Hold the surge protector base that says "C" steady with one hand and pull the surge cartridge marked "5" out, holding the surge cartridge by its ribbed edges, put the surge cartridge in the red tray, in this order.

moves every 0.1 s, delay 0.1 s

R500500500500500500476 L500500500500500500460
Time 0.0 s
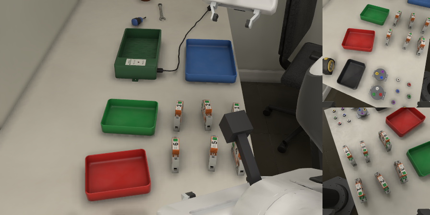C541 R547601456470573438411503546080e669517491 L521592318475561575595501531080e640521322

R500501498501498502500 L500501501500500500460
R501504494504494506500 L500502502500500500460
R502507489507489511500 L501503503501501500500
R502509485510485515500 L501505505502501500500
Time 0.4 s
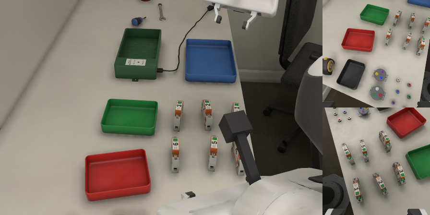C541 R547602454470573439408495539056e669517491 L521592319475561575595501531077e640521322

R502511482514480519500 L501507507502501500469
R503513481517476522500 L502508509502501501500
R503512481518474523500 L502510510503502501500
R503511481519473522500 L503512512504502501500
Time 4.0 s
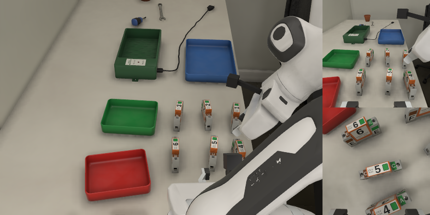C541 R548644402443582508535515593056e613534488 L529627355494513599600502506035e596519314

R493510502511488499500
R496505501506494500500
R499502500502498500500
hold
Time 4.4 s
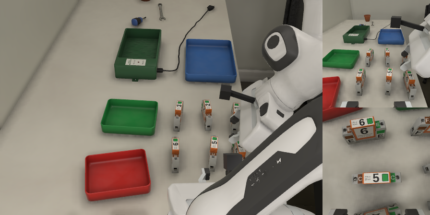C541 R545647403442581511519500598056e608537487 L529627355494513599600502506035e596519314

hold
R499501501
R495507502500499500500
R491513502
R488518503500498500500
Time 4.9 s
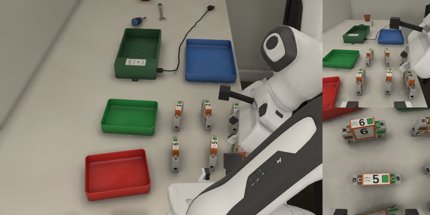C541 R545649403442581511518500598056e607538487 L529627355494513599600502506035e596519314

R487520502500497500500
R488520503
R489516502
R491512501
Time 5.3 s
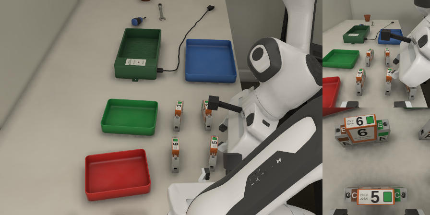C541 R539657405442581510516499599056e601545487 L529627355494513599600502506035e596519314

R493510501
R495508501
R497505501
R498502500
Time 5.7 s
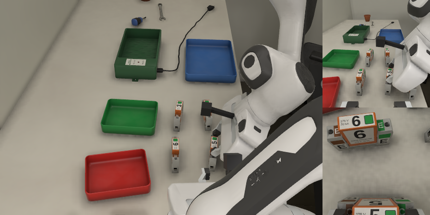C541 R536662405442581509516500599056e598548486 L529627355494513599600502506035e596519314

hold
hold
R500499500500500500460
R500500500500500500460
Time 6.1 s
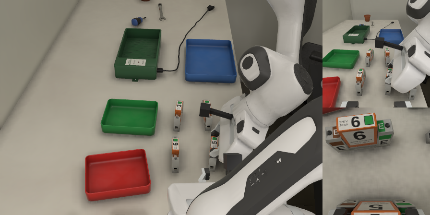C541 R535663405442581509516500599056e598549486 L529627355494513599600502506035e596519314

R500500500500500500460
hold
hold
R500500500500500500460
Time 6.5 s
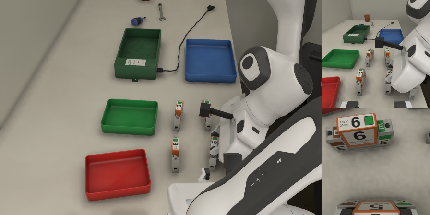C541 R535663405442581509516500599044e598549486 L529627355494513599600502506035e596519314

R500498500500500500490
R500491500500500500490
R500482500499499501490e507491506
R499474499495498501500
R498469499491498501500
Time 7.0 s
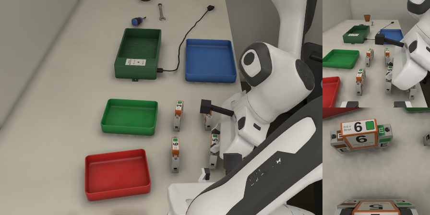C541 R535658405442581508515500599045e600547488 L529627355494513599600502506035e596519314

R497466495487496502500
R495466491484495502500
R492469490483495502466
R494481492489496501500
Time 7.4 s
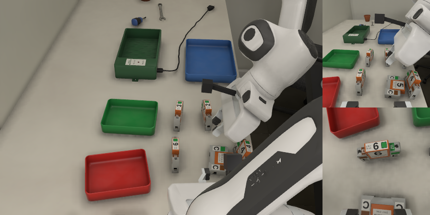C541 R534644403439579490509519598034e606540493 L529627355494513599600502506035e596519314

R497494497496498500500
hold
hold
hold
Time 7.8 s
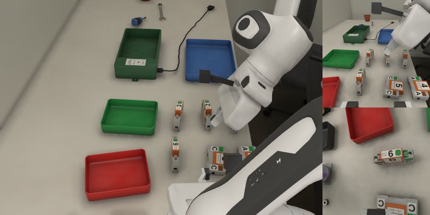C541 R532639401439577480506529596000e607539495 L529627355494513599600502506035e596519314

R506505499502500499540
R512511499504501497540
R520518498507501494540
R525523498509502492540
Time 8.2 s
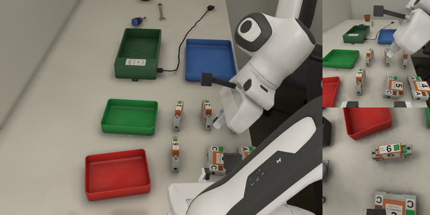C541 R535641401441579483507526596008e606539494 L529627355494513599600502506035e596519314

R528525498510502490526
R528525497511502490500
R525523498510502491500
R523519498508502492500
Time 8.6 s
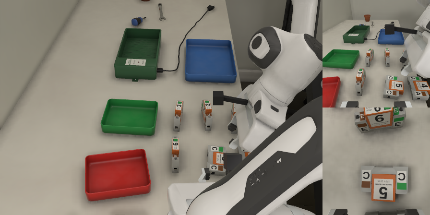C541 R546652400452588497512510599056e604541490 L529627355494513599600502506035e596519314

R516514499505501495500
R510509499503500497500e495506499
R505504500
hold
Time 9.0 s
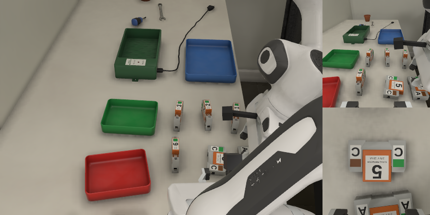C541 R554659399460591506514500599056e602544487 L529627355494513599600502506035e596519314

R500500499
hold
R499501500 L499500500500500501500
R497507500 L496497501498503505500
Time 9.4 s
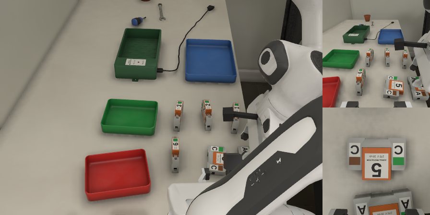C541 R554659399460591506514500599056e602544487 L529627355494513599600502506035e596519314

R494515501 L492495502497505509500
R491520502 L489494502496507512500
R490522502 L489494501495509514500
R491520502 L490494501495509515500
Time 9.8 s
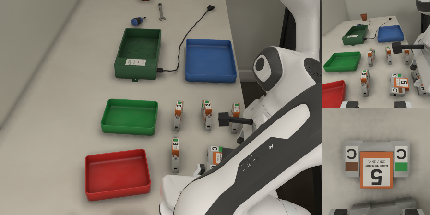C541 R552665400460592506514500599056e598548487 L525625355499517599599515499035e596519315

R493517502 L491494502496509515500
R494513501 L491495502497510515500
R496511500 L491495501497510515500
R497508500 L492495501497510515500
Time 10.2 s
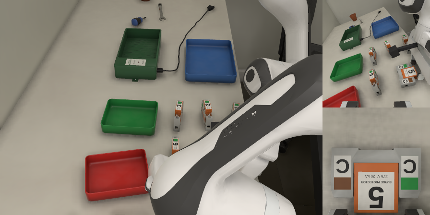C541 R548673400460592506514499599056e595554485 L521623356509524597591537483035e595520316

R498505500500500501460 L492494501497510515500
R499502501500500500460 L492495501498510514500
R500499500500500500460 L492495501498511514500
R500493499 L492496502498512514500
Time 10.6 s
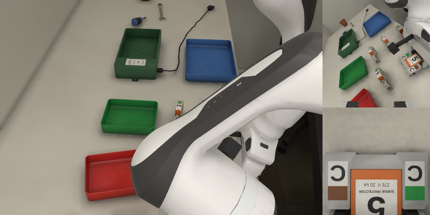C541 R547675400460591506514500599056e593555485 L518620356517531594576556467035e593520316

R500486498 L492496501499512513500
R499477497498499500500e507489508 L492495501500511513500
R497470495496498499460 L491495501500511513500
R495466493492497499472 L491494501500512513500
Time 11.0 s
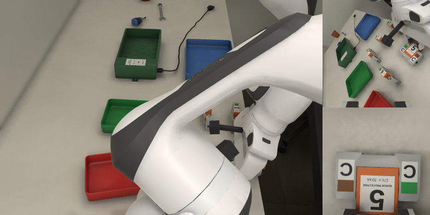C541 R547669399459591505513501599028e595552486 L514618356527537589556569454035e591521317

R493463489488495499500 L490494500500513513500
R491465488486494498500 L490494501501513513500
R488468486485493498500 L490494502501513512500
R487470485484493498500e497506521 L490494501501511510500
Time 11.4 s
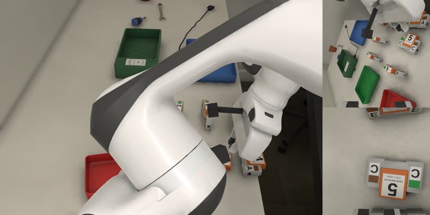C541 R545653395461591487506517598003e600546493 L510616357535543583530579446035e587522318

R487471485484494498500e494510521 L491494502501509508500
R485472485484494499500
R485471483484493499500 L498500500
R485469483485494499500
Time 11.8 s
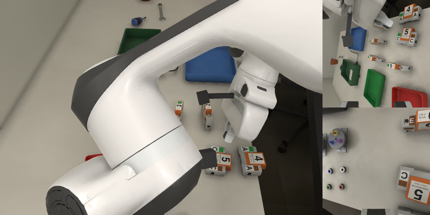C541 R539640388466586463497539592000e598549501 L506614357541547578513582444035e585523318

R485471484487495499500 L499500500500500500500
R488478488491496499500
R493486493494498499500
R496493497
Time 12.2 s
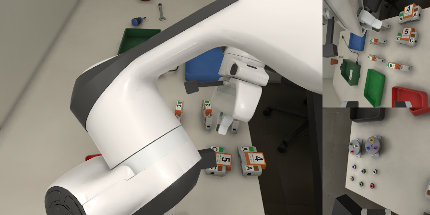C541 R533628382471578445491555583000e594556506 L506613357541547578513582444035e584523318

R499498498
hold
hold
R505507504503501501540
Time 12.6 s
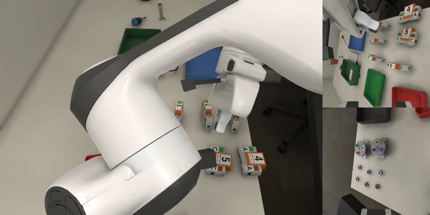C541 R532626381472577443491557582000e594557507 L506613357541547578513582444035e584523318

R511515508506502501540
R517522510510504501540e508485491 L501500500
R519527514514506501540
R520527514516507501540
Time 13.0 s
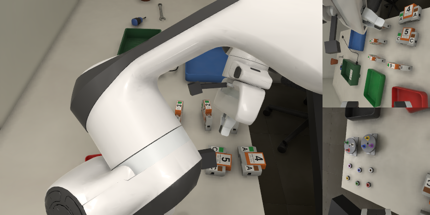C541 R536632384469581451493550586000e596552504 L506614357541547578513582444035e584523318

R519525513516507501540
R518524514516506501520
R518524514516506501500
R518525514516507502500
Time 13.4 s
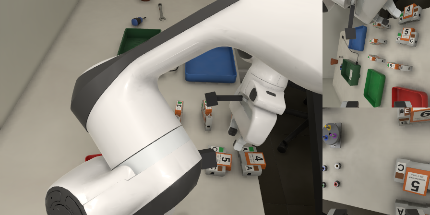C541 R545644390464590475502528596056e601545496 L506614357541547578513582444035e584523318

R518527515516507502500
R515527515514506501500
R510527513511504500500
R504521510507502500500e492509494
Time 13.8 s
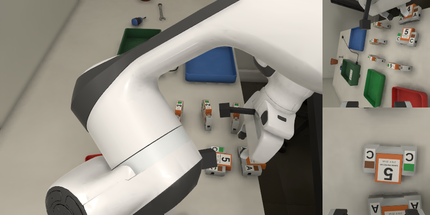C541 R552656397460592499512506599056e603543488 L506614357541547578513582444035e584523318

R500513506
R499506502
R499502500500500500500
hold
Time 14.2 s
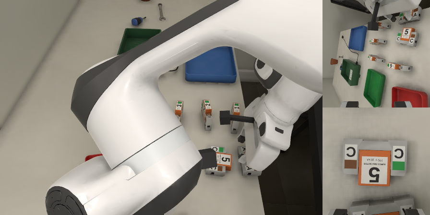C541 R553662400460591506514500599056e600546487 L506614357541547578513582444035e584523318

hold
R497508500500501500500
R493516500500502500500
R491520500500502500500
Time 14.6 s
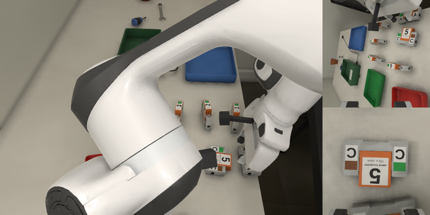C541 R552664400460591506514500599056e599547486 L506613357541547578513582444035e584523318

R491519500
R493517501500501500500
R494514502
R496509500
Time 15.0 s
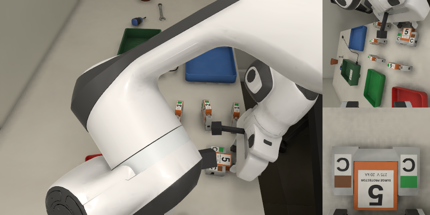C541 R548672400460592507517499599056e595553484 L506614357541547578513582444035e585523318

R497506500
hold
hold
R500499500499500501460
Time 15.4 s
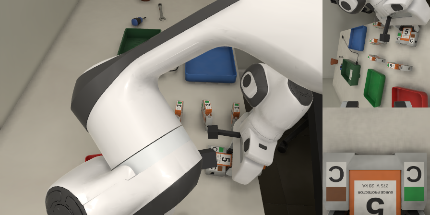C541 R547675400460591507517499599056e593556484 L506614357541547578513582444035e584523318

R500500500499500500460
R500500500500500500460
hold
R500500500500500500460
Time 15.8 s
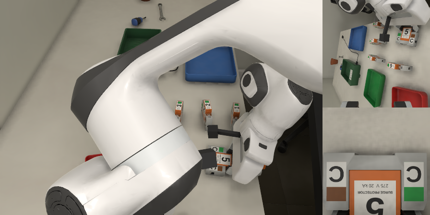C541 R547675400460591507517500599044e593555484 L506614357541547578513582444035e584523318

R500500500500500500490
R500499500500500500490
R500493499500500500490
R499485498
R499476497499499500500e507488507
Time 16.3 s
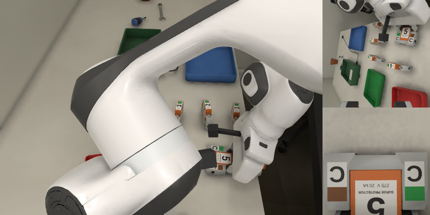C541 R547673400460591507517500599044e594555484 L506614357541547578513582444035e584523318

R499470496496498500500
R496465493492496499500
R493463489488494499500
R490465487485493499500
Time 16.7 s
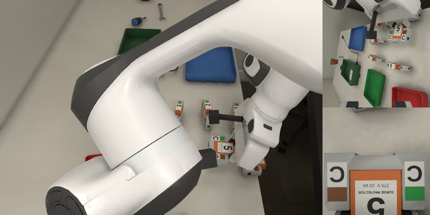C541 R546659397460592497512509599044e598548488 L506614357541547578513582444035e584523318

R489468486485493498500
R487470486485493498500e497505521
R487471485484493499500
R486471485484493499500
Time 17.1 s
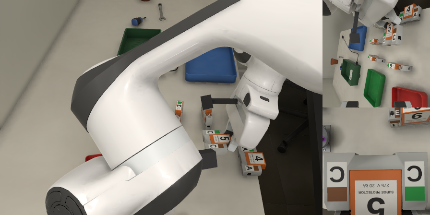C541 R541645391464589472502531595044e599547497 L506614357541547578513582444035e584523318

R486471484485493499500
R485470484485493499500
R486471485487494500500
R489477488491496500500
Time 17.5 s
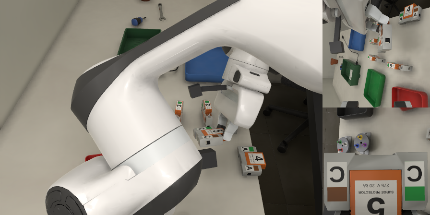C541 R535632384470581449493551586044e596553504 L506614357541547578513582444035e584523318

R493485491494498500500
R496493497
hold
hold
